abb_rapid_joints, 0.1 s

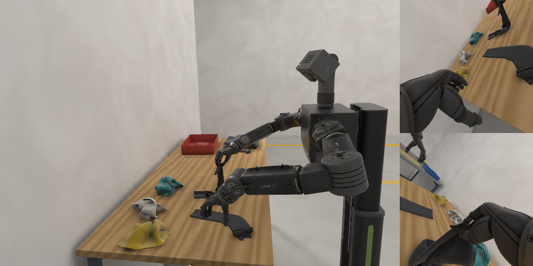R joints 49 70 -71 110 110 -8 -41, 526 -199 156, 38 38 -84, 60 60 54, 0, tips 13 34 104, 18 47 105, 2 42 106, -11 39 102, -23 40 92. L joints 62 89 -76 112 96 -36 -18, 459 354 162, 7 -5 -100, -82 57 -8, 66, tips 12 0 104, 18 -78 105, 4 -79 105, -11 -79 102, -23 -80 90. Torso joints 751. Base. Camera 302 1256 676, 21 -95 -22, -98 -20 -6
T_ROB_R: MoveAbsJ [49.4,70.3,-71.1,109.6,109.9,-8.4,-40.6], vmax, fine, tool0;
T_ROB_R: g_MoveTo 0.0;
T_ROB_R: Set_thumb [13.3,33.8,103.7];
T_ROB_R: Set_index [18.2,46.6,105.0];
T_ROB_R: Set_middle [2.4,42.3,105.7];
T_ROB_R: Set_ring [-10.5,38.9,101.9];
T_ROB_R: Set_little [-22.8,40.2,91.8];
T_ROB_L: MoveAbsJ [61.6,89.0,-76.3,112.5,96.1,-35.9,-18.3], vmax, fine, tool0;
T_ROB_L: g_MoveTo 65.8;
T_ROB_L: Set_thumb [12.4,-0.2,104.3];
T_ROB_L: Set_index [17.8,-78.5,105.1];
T_ROB_L: Set_middle [3.7,-78.7,105.1];
T_ROB_L: Set_ring [-10.5,-79.0,102.5];
T_ROB_L: Set_little [-23.0,-80.1,89.5];
Set_torso [750.7];
Set_base [0.0,0.0,0.0];

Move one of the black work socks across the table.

T_ROB_R: MoveAbsJ [25.9,68.9,-48.2,108.2,129.1,-14.3,-67.6], vmax, fine, tool0;
T_ROB_R: Set_thumb [14.3,46.3,98.8];
T_ROB_R: Set_index [17.5,40.2,102.6];
T_ROB_R: Set_middle [3.4,37.1,102.9];
T_ROB_R: Set_ring [-10.5,39.1,102.2];
T_ROB_R: Set_little [-22.7,40.2,91.8];
T_ROB_L: MoveAbsJ [61.6,89.0,-76.3,112.5,96.0,-35.9,-18.3], vmax, fine, tool0;
T_ROB_L: g_MoveTo 66.0;
T_ROB_L: Set_thumb [12.4,0.0,104.3];
T_ROB_L: Set_index [17.8,-78.3,105.1];
T_ROB_L: Set_middle [3.7,-78.6,105.1];
T_ROB_L: Set_ring [-10.5,-79.2,102.4];
T_ROB_L: Set_little [-22.9,-80.1,89.4];
Set_base [0.0,0.1,0.0];
